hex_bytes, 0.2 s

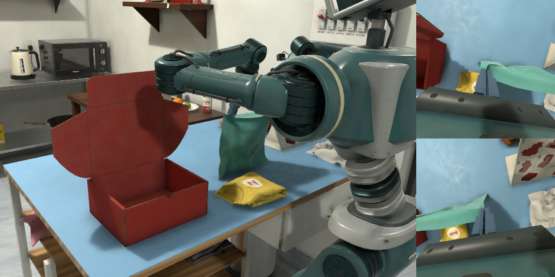R 263 325 1327, -22 94 27, 78 1 63, 2. L 88 325 1185, -23 94 27, 77 0 64, 2. Base. Camera 570, 1 33 94, 100 -3 0

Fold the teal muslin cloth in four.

8648098C9800800800FFF85A7FB8BE800800800FFF800800800
